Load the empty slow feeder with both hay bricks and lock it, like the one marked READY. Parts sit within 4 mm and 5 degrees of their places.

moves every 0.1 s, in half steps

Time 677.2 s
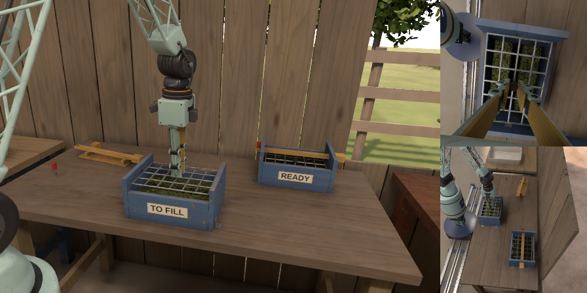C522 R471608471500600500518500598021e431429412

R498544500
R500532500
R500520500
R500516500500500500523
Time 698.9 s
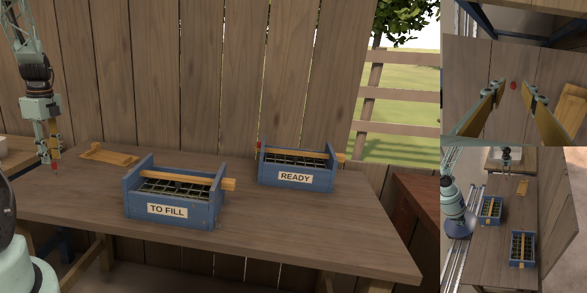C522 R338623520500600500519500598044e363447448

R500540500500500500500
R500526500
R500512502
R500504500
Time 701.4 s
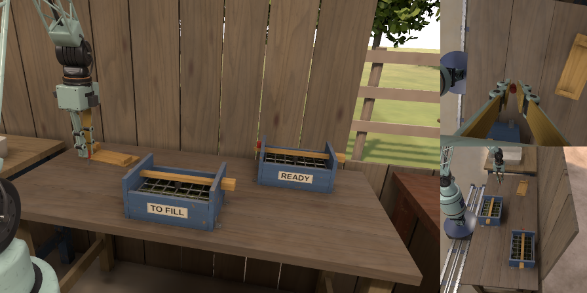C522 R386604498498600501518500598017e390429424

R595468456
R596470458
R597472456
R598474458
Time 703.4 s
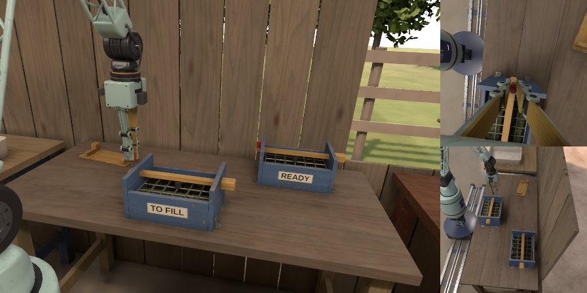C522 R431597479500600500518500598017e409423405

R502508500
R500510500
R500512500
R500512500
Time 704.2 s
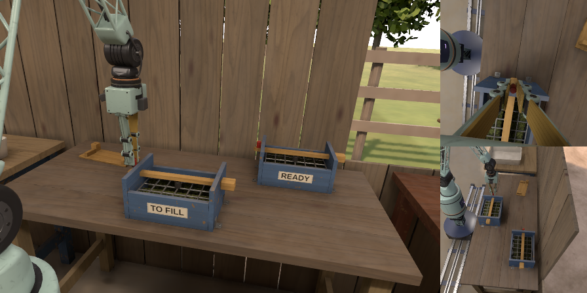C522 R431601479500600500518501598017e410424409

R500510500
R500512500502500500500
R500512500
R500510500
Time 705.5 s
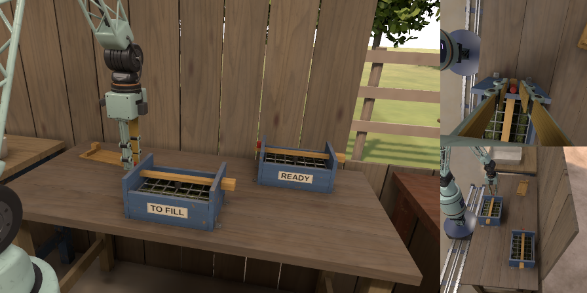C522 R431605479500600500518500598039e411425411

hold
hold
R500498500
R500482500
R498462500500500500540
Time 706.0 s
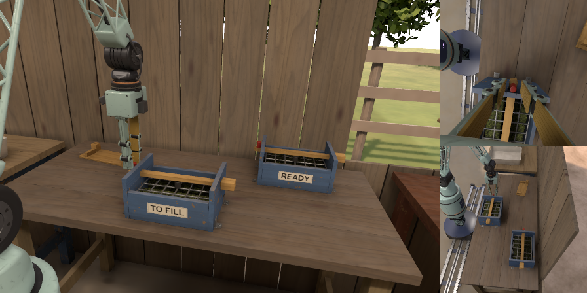C522 R431602479500600501518500598040e410425410

R492438501
R484424504
R478420505
R474426505
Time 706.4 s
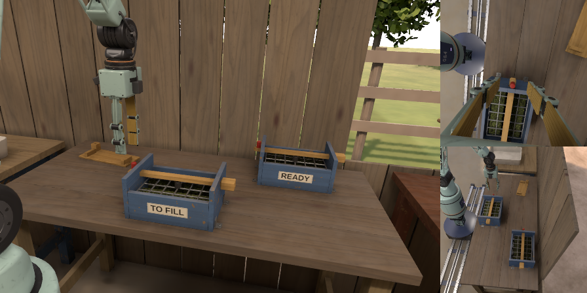C522 R427586480500600501518499598080e405420398

R476438505
R482452504
R488468503
R492482501
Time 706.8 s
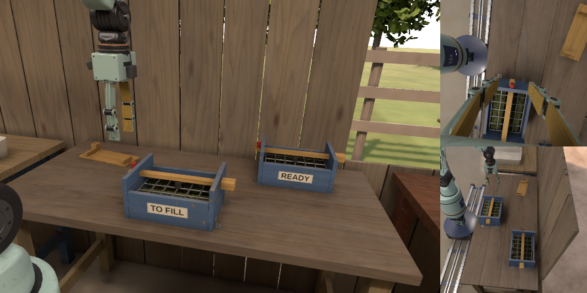C522 R424577480500600501518499598080e402418390

R496492500
hold
hold
hold
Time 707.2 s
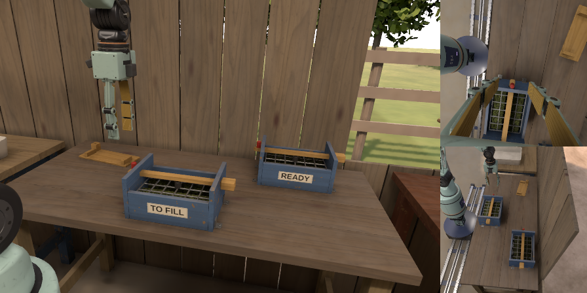C522 R423576480500600500518500598080e402418390

hold
hold
hold
hold
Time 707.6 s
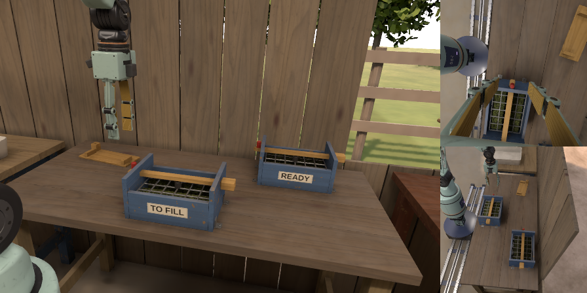C522 R423576480500600500518500598080e402418390

hold
hold
hold
hold
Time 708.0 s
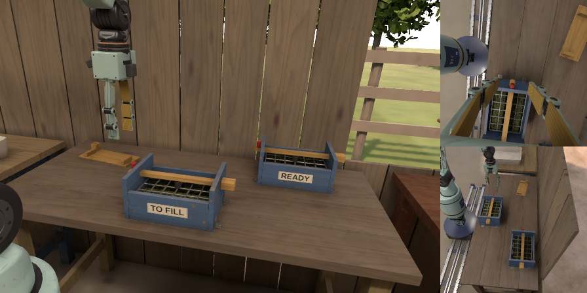C522 R423576480500600500518500598080e402418390

done
